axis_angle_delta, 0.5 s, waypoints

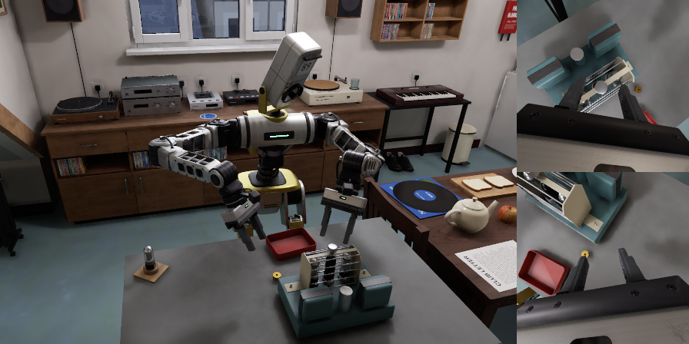R 574 -186 190, 34 37 -87, 74 -68 0, 50. L 630 21 218, 37 -33 -87, -68 -74 0, 55. Base. Camera 1403 -371 856, -86 20 -47, 21 98 1

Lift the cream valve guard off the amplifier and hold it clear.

right position: 0.0 0.0 0.0; rotation: 0.01 -0.14 -0.99 0.3
left position: 0.0 0.0 -3.2; rotation: -0.05 0.05 -1.00 0.8; gripper: 4.0
base: 0.0 0.0 0.0
